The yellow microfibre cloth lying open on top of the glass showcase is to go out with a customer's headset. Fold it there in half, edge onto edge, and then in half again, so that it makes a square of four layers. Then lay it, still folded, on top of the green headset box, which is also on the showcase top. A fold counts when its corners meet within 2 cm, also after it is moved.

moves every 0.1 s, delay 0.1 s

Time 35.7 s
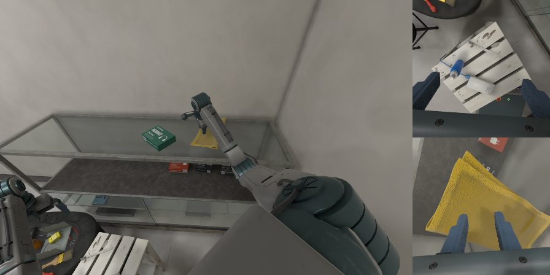C539 R497624424500595532463471588035e545622350 L346659313500600500574500567110e405625247

R509496506497521508500
R509496506497522508500
R509496506497522507500
R509497506497522507500
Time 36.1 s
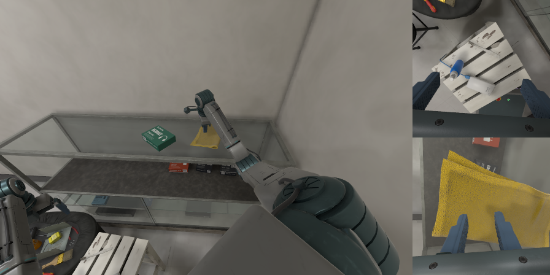C539 R500623427499596528489472595035e548620352 L346659313500600500574500567110e405625247

R509497506498521507500
R507497505499518506500
R506497503500514505500
R503497500501508503500
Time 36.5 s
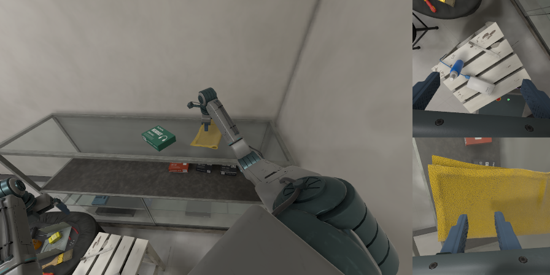C539 R503623429498596526512474596035e550618353 L346659313500600500574500567110e405625247

R502497499501504502500
hold
hold
hold
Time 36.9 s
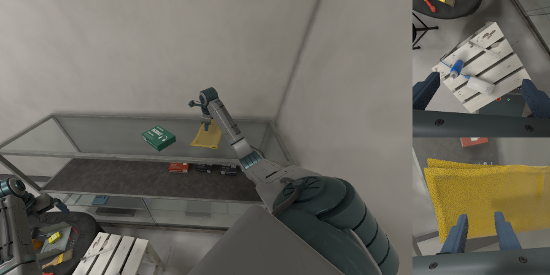C539 R503622429497596527516474595035e551618353 L346659313500600500574500567110e405625247

R501505493498501500523
R502511487495503500500
R503519480493505501500
R503524476492506502500
R503528474491506502500
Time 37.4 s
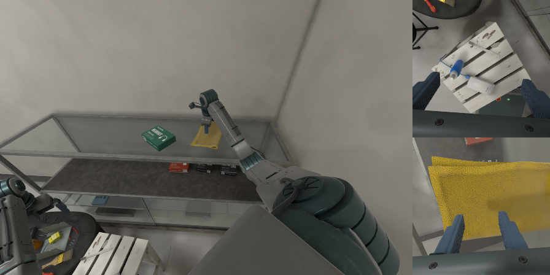C539 R504627425498598522520479596058e554620351 L346659313500600500574500567110e405625247

R503530475491506502500
R502532481492504500500
R501533488494503498500
R500530494
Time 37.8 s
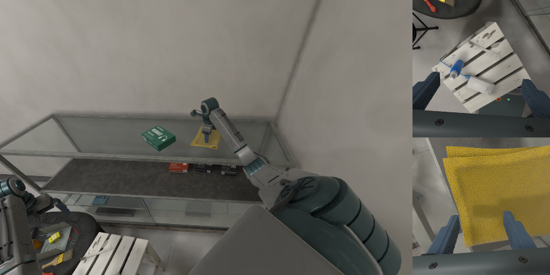C539 R504637418497599512526489596058e556624347 L346659313500600500574500567110e405625247

R500524497
hold
R501506498
hold
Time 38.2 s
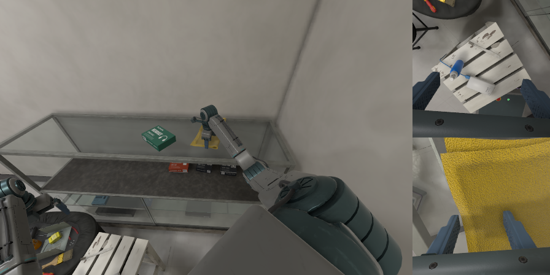C539 R505645418499599510526490596058e556626345 L346659313500600500574500567110e405625247

hold
hold
R500499499500500499490
R500500499500500499490
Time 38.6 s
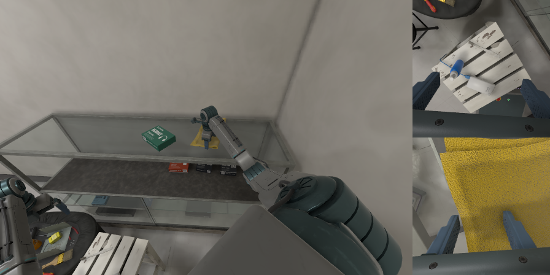C539 R505646418499599510526490596058e556626345 L346659313500600500574500567110e405625247

R500501499500500500490
hold
R500502499500500500490
R500502499500500500490
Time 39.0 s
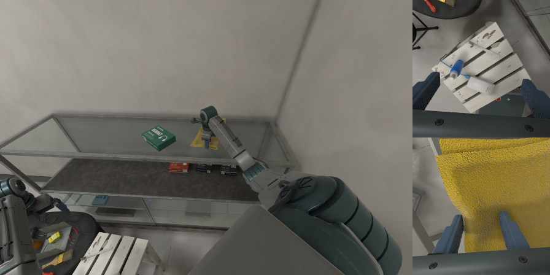C539 R505646418499599511526490596042e556626346 L346659313500600500574500567110e405625248

R500502499499500500490
R500502499499500500490
R500502498499500500490
R500502498499500500490
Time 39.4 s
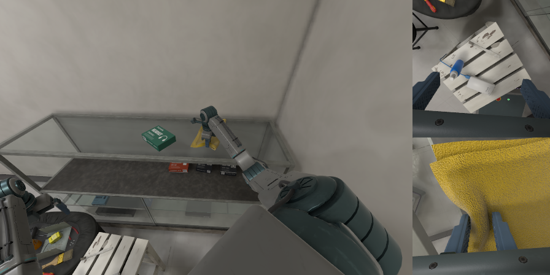C539 R505646418500599511526490596023e555626346 L346659313500600500574500567110e405625248

R500502498499500500490
R500503498499500500490
R500503498499500500493
R500503498500500500494
